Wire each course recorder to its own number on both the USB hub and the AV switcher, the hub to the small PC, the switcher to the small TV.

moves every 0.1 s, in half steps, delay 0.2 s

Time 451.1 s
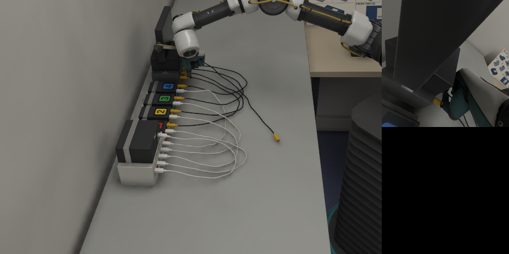C538 R478729625498600506513495599000t517539605i519555609m507543567r490541560l478541554e550655607

R486496498m500501498r500501498
Ri502489493m500501498r500501498l500501498
Rt501501500i500492495m500500499l501500499
Rl501499500
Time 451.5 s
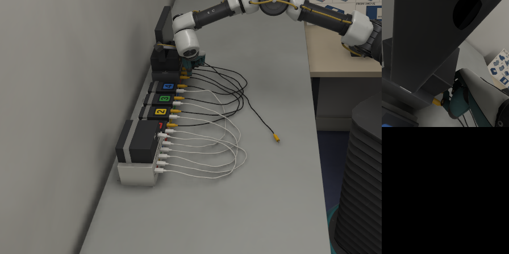C538 R479729625498600505513495599000t517543603i520554609m507545564r490542557l478542552e550655607

Ri502491495m500499501r500500501l501499501
Rt501502499
Ri502490494
R499500497500500500500t502503499r500500499
R497498497i502489493m500501499
R496496494499498502500
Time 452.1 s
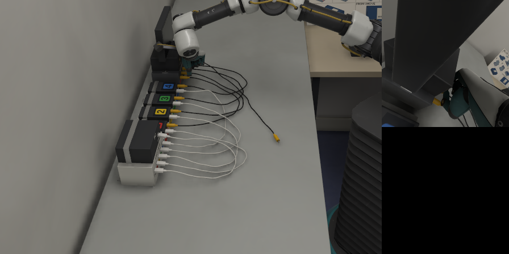C538 R478729625498600506513495599000t517543604i519554609m507544565r490542558l479541552e550655607

R498494493t501500500i501494495m500500502r500500502l500500501
R500494494t501494502i500502498m500499507r500499502l500499504
R502496494t500490504i499507499m500500506r500500505l501497504
R504496495t500489504i499508499m500500503r500499504l500499505
